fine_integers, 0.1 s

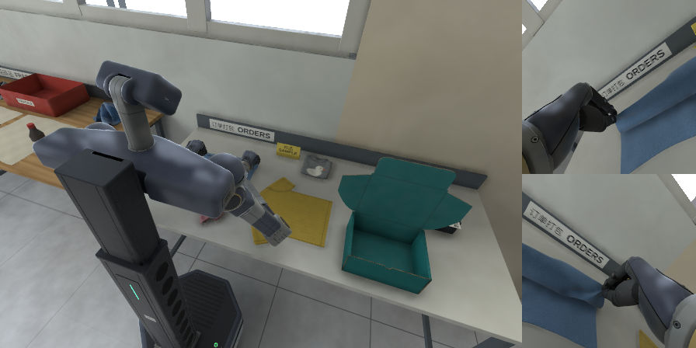R 576 -103 68, 62 0 -79, 79 0 62, 0, tips 14 40 125, 21 49 125, 4 50 125, -12 47 122, -28 49 110. L 562 153 66, 61 -1 -79, -79 0 -61, 0, tips 15 -40 125, 22 -51 126, 4 -46 125, -13 -47 122, -28 -49 109. Base. Camera -417 -473 923, 72 22 -66, 33 -94 4
57647,-10288,6797,18358,18386,6408,0,1403,4029,12458,2087,4862,12495,413,4988,12515,-1250,4723,12201,-2807,4878,10963,56244,15303,6628,-18414,18447,-6393,0,1479,-4020,12489,2220,-5067,12581,387,-4556,12512,-1250,-4695,12194,-2807,-4916,10929,0,0,0

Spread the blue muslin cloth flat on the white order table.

56526,-10349,5437,18368,18390,6385,51,1925,7240,10859,1852,3068,11579,486,4074,12027,-1248,4752,12198,-2799,4875,10963,55142,15236,5381,-18429,18470,-6365,0,1915,-7379,10789,1844,-3116,11684,483,-3835,12088,-1249,-4722,12191,-2794,-4989,10928,-16,-1,0
